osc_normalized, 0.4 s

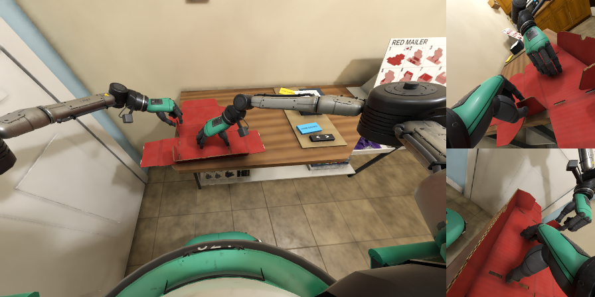R 487 -13 837, 2 0 -100, 1 100 0, 95, tips 15 -8 124, 21 101 125, 4 103 125, -13 102 122, -28 101 104. L 592 137 874, 7 -29 -95, -20 93 -30, 5, tips 15 -31 125, 16 -59 126, 7 -44 74, -10 -40 66, -22 -39 59. Base. Head -6 49. Camera 111 -8 1327, 58 -6 -81, -10 -100 1

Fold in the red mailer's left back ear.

[0.000, 0.000, 0.000, 0.000, 0.000, 0.000, -0.99, 0.000, 0.000, 0.000, 0.000, 0.000, 0.000, 0.000, 0.000, 0.000, 0.000, 0.000, 0.000, 0.000, 0.000, 0.000, 0.006, 0.014, -0.029, 0.158, 0.039, -0.092, 1.00, 0.002, -0.043, 0.000, 0.006, 0.033, -0.005, 0.000, 0.000, 0.000, 0.000, 0.000, 0.000, 0.000, 0.000, 0.000, 0.000, 0.000, 0.000, 0.000, 0.000]
